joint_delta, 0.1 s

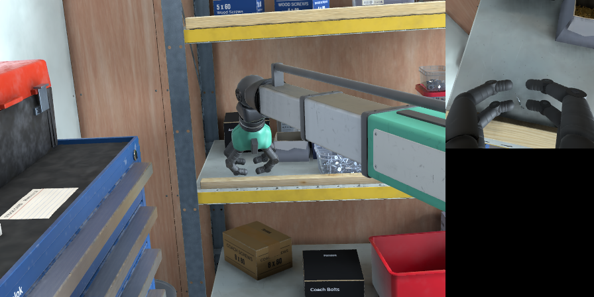R joints 67 181 176 -8 -63 107, 395 -886 22, 7 -47 -88, -99 -14 -1, 18, tips 18 -17 131, 18 17 131, -18 17 130, -18 -17 130. Torso joints 532. Camera 375 547 478, 6 -96 -27, -100 -4 -7

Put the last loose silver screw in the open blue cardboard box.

R504511511520444488500t500500500i500501500m500500500r500500500
